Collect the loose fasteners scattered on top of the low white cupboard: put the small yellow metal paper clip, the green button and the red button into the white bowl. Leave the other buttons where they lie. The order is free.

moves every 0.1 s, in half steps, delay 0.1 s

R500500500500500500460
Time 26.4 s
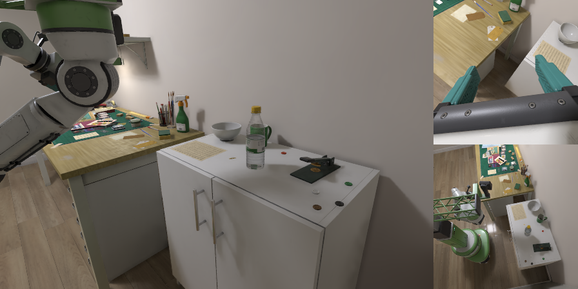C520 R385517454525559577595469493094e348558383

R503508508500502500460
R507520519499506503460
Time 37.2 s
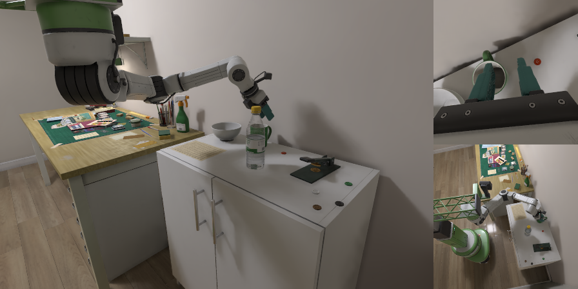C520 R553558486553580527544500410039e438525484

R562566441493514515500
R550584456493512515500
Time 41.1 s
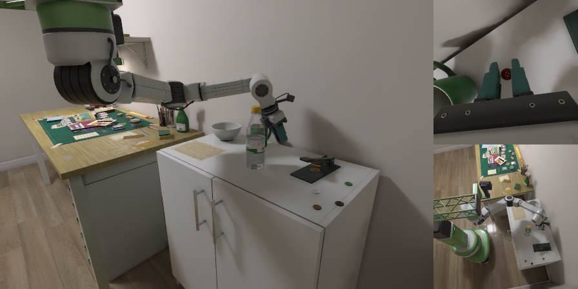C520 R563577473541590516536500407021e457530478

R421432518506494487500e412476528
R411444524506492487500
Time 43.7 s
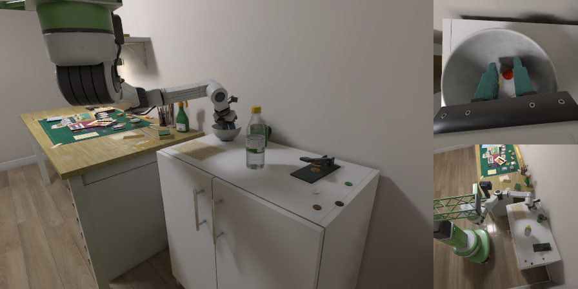C520 R515586526525588539584500446027e419535482

R500474500e500474500
R500462500e500464500
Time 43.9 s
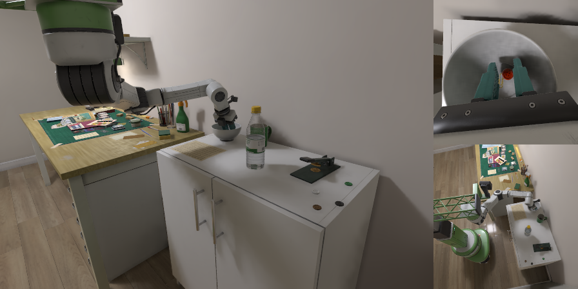C520 R515585526525588539584500446027e419534482

R500452500e500458500
R500448500e500454500
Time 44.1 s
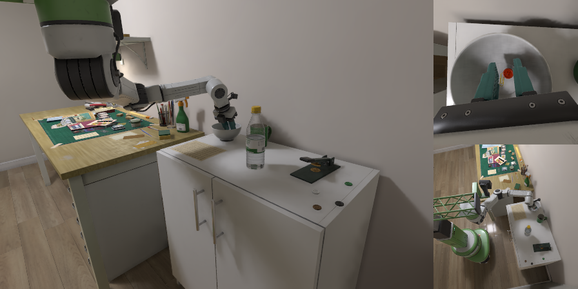C520 R515581526526588539584500446027e419530482

R500450500e500452500
R499454498e500454500
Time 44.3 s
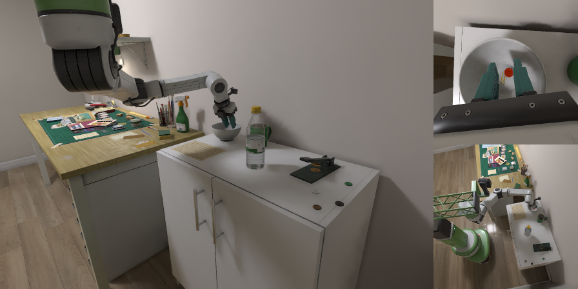C520 R515576526526588539584500446027e419525482

R499456498e500456500
R500456500e500456500
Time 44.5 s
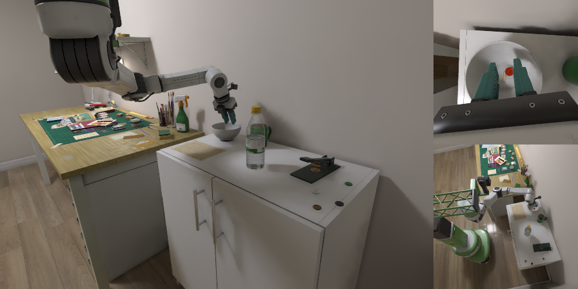C520 R515570526526588539584500446027e419520482

R500454500e500456500
R500454500e500456500
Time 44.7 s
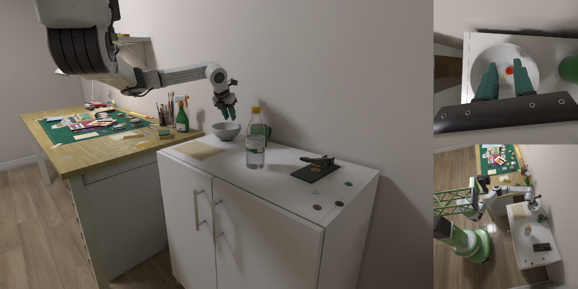C520 R515565526525588539584500446027e419515482

R500456500e500456500
R500458500e500456500
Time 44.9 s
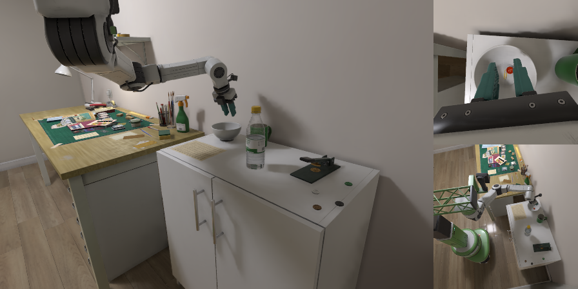C520 R515560526526588539584500446027e419511482

R500456500e500456500
R500456500e500458500
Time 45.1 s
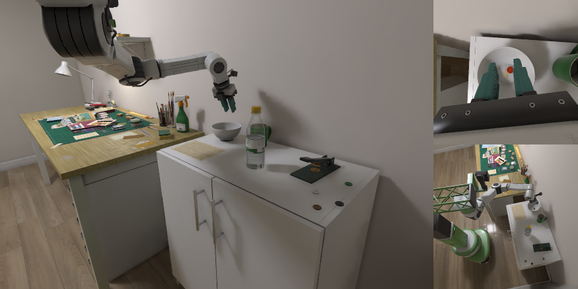C520 R515556526526588539584500446027e419506482

R500456500e500458500
R499462498e500460500
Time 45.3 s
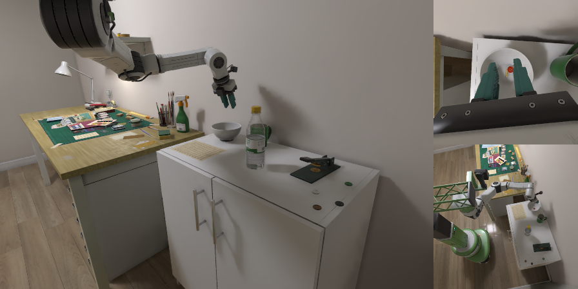C520 R515551526526588539584500446027e419501482

R499474498e499468498
R500488500
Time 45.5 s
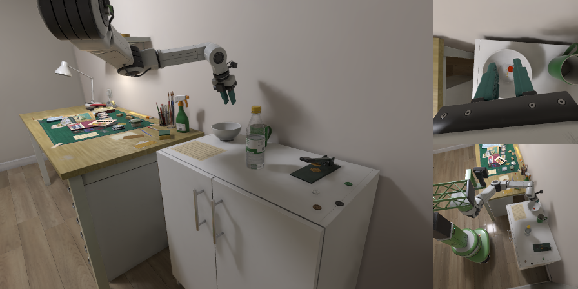C520 R515547526526588539584500446027e419497482

hold
hold
